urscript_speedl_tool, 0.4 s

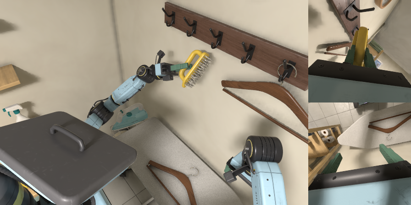R 271 668 328, 0 100 0, -60 0 80, 110. L 126 472 742, 82 -43 -38, -57 -53 -63, 25. Camera 2048, -1 67 74, 100 2 0

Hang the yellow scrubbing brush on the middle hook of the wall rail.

speedl(in_tool([0.000, 0.000, 0.000, 0.00, 0.00, 0.00]), a=5) # right
rq_move(0) # right
speedl(in_tool([0.076, 0.005, 0.087, -0.30, 0.25, -0.18]), a=5) # left
rq_move(255) # left
